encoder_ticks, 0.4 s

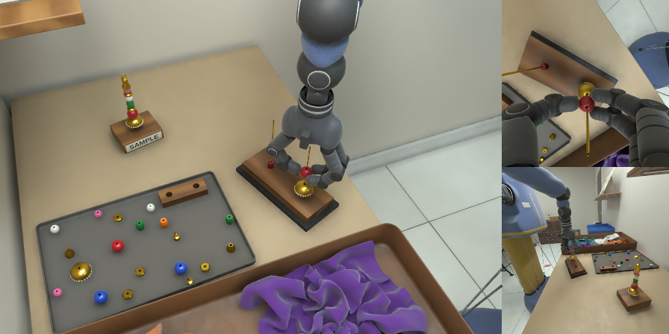R joints 108 49 -123 124 -68 -1 11, 614 -284 90, 1 0 -100, -87 50 -1, 15, tips 0 -20 158, 15 17 160, -15 17 160. Torso joints 705. Base. Camera 807 324 820, -9 -66 -75, -99 13 1
3280,2609,646,3459,1278,2033,2174,15,0,-20,158,15,17,160,-15,17,160,705,0,0,2048

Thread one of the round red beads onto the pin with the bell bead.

3265,2607,640,3454,1291,2015,2170,12,0,-19,157,15,16,160,-15,16,160,705,0,0,2048
